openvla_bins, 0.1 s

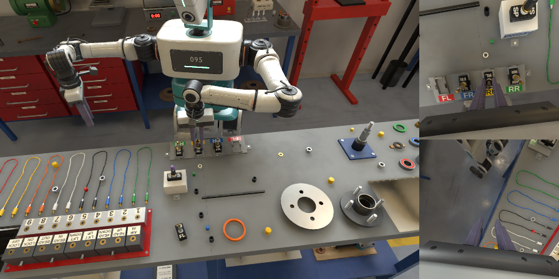R -478 -79 992, 3 69 73, 33 68 -65, 34. L -47 19 1010, 3 68 73, -99 9 -5, 18. Base. Camera 797, -3 -68 -73

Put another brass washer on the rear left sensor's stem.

128 128 128 128 128 128 68 128 128 128 128 128 128 0 128 128 128
